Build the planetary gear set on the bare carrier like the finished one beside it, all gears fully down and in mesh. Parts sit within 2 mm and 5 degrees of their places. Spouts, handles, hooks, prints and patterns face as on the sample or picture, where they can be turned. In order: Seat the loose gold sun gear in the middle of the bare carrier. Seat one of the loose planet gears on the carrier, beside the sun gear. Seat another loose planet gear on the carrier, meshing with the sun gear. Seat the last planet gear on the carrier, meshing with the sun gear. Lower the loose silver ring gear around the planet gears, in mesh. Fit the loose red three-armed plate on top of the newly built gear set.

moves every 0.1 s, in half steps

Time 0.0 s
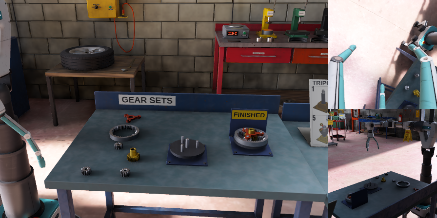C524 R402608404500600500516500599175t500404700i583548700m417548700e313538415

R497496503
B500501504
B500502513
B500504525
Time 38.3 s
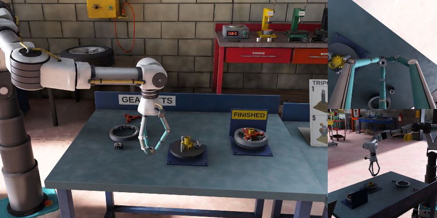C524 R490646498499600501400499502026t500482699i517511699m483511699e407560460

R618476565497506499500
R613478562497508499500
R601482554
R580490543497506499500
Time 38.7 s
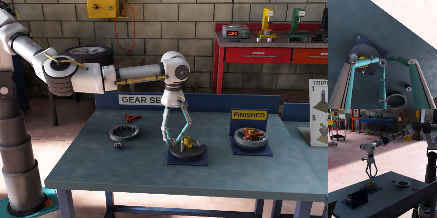C524 R509643508499600501400499506026t500482699i517511699m483511699e422571479

R559498531499506496500
R537504520
R521508511
R508506505
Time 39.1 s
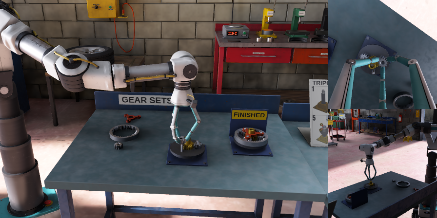C524 R516645512500600500400500508026t500482699i517511699m483511699e429571489

hold
hold
Rm515489494
hold
hold
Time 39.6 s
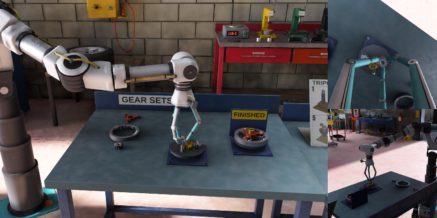C524 R517645512500600500400500509026t500482699i517511699m483510699e429571489

hold
R496496501
hold
R496496500
hold
R496494500
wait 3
R496496501
R496500501
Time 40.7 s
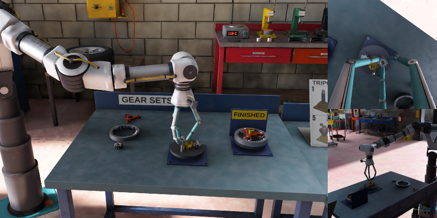C524 R517645511500600500400500509026t500482699i517511699m483510699e429571489

R499504503i485488494
R499508503
R498510501
R496510501
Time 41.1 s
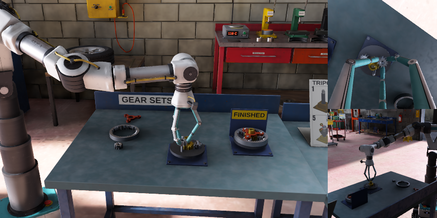C524 R517647512500600500400500509026t500481699i517510699m483510699e429572490

R494510500
R496508501
R496508501
R496508501
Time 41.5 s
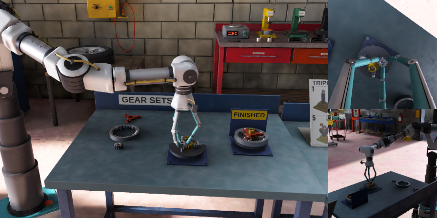C524 R517649512500600500400500509026t500481699i517510699m483510699e429572490

R496508501
R496508500
R496508500
R496508500
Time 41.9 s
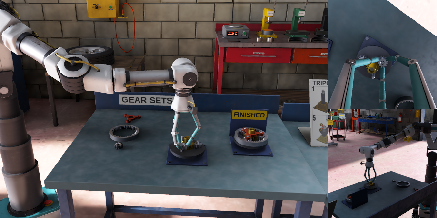C524 R517651512500600500400500509026t500481699i517510699m483510699e429573490

R496510501
R496510501
R496508501
R496508500
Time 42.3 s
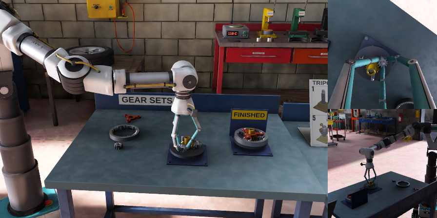C524 R517653512500600500400500509026t500481699i517510699m483510699e429574491

R496506500
R496504501
hold
hold
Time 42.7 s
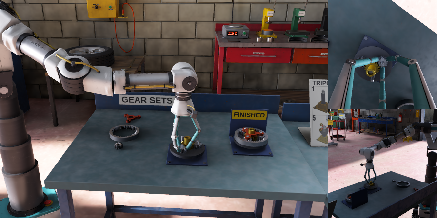C524 R517654512500600500400500509026t500481699i517510699m483510699e429574491

Rt500509497i489492496m510492496
R496496500t500503499i497498499m503498499
R496494500t500499500i501500500m499500500
R496490500t500499500i501501500m499501500
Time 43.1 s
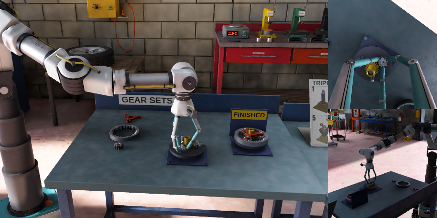C524 R517654512500600500400500509029t500480699i519511699m482511699e429574491

R496476501t500498500i501501500m499501500
R494458502t500498500i502501500m498501500
R487434505t500493500i506503500m495503500
R473418508t500493500m495503500
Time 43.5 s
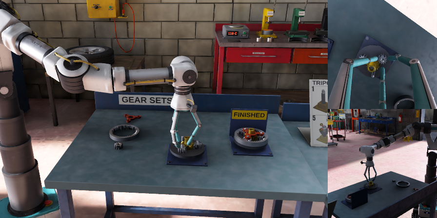C524 R516647512501600500400501509039t500474699i523513699m478513699e428572489

R446416520
R417428529m498501500
R391460539e449498433
R379490543501498502500
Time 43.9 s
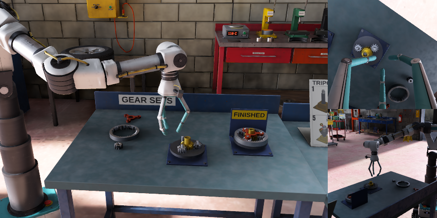C524 R503637517501600500400501509045t500471699i525514699m475515699e422570479

R374516545
R376528544
R374534545
R376536544
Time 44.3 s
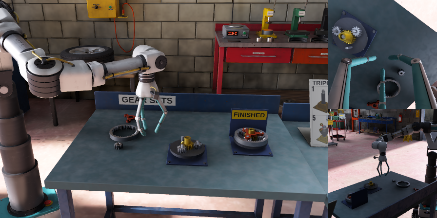C524 R482642524501600500400501508045t500471699i525514699m475515699e413569469

R376536546
R378536546
R388536542
R400536535501498502500
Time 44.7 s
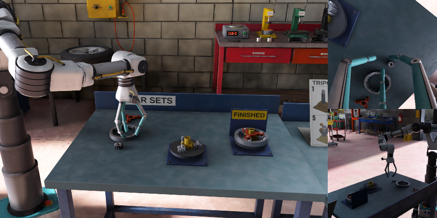C524 R462649532501600500400501508045t500471699i525514699m475515699e408566463

R421532528
R441528520
R463522514
R478518508
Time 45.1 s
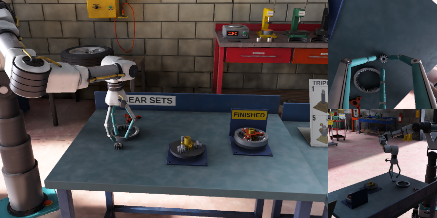C524 R453654535500600500400500507045t500471699i525514699m475515699e405566461

R487512505
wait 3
R498498501
hold
R499500503
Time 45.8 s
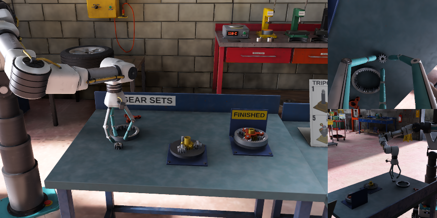C524 R452655535500600500400500507045t500471699i525514699m475515699e405567461

R501500502
hold
hold
hold
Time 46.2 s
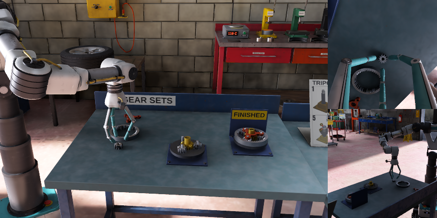C524 R453656535500600500400500507045t500471699i525514699m475515699e405567462

R496510501
R496524501500502500500
R496534501500504500500
R498534501
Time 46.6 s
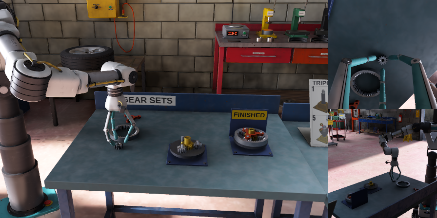C524 R452660535500600500400500508045t500471699i525514699m475515699e405569462

R498526501
R498518501
hold
R496502501
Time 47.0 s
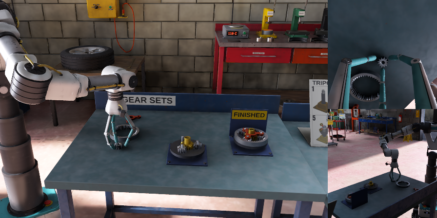C524 R453663535500600500400500509045t500471699i525514699m475515699e404571463

hold
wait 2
Rt500502500i498499500m501499500
Rt500504500i496498500m503498500
Rt500504500
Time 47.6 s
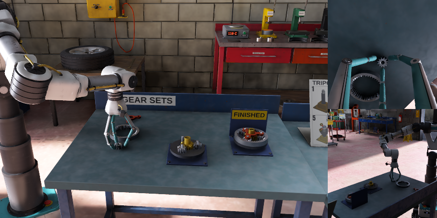C524 R452663535500600500400500509041t500473699i523513699m476514699e404571463

Rt500504500i496498500m503498500
Rt500504500i496498500m503498500
Rt500504500i496498500m503498500
Rt500504500i496498500m503498500
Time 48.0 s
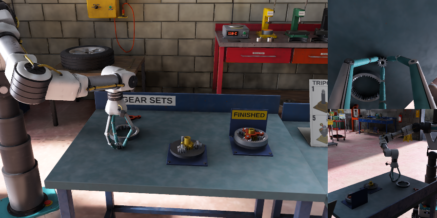C524 R452663535500600500400500509031t500478699i519511699m480511699e404571463

Rt500500501i501500500m503498500
Rt500501500i499499500m501500500
Rt500506498i492495498m506496498
Rt500512496i485492495m512493496
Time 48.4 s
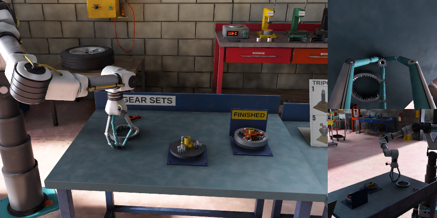C524 R452663535500600500400500509028t500480699i517510699m482511699e404571463

Rt500514495i482490493m516490494
R498494501
R501482502i484489494m516491494
R506464500
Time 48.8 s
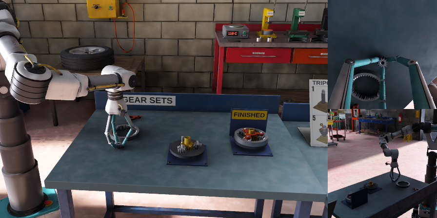C524 R453662535500600500400500509026t500481698i516511699m482510699e404571463

R525444499
R547430495e513492506
R579430494
R603440491500502500500
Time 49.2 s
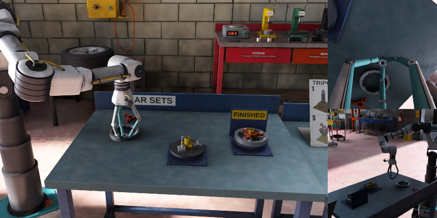C524 R462652534500600500400500509026t500481698i516510699m482510699e407570464

R620454489
R628466488
R630474488
R631476490
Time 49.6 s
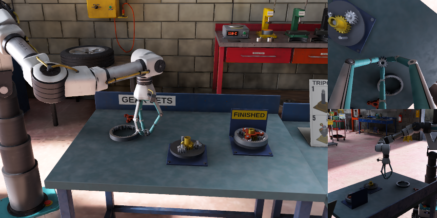C524 R484646532499600500400499510026t500481698i516510699m483510699e414574473

R631478490
R630478488
R620484489
R607488490
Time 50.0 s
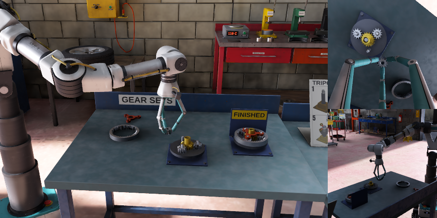C524 R506644530499600501400499509026t500481698i516510699m483510699e425575487

R585494492t500511497i485488494m516492495
R564500493
R541506495
R523508498499502498500
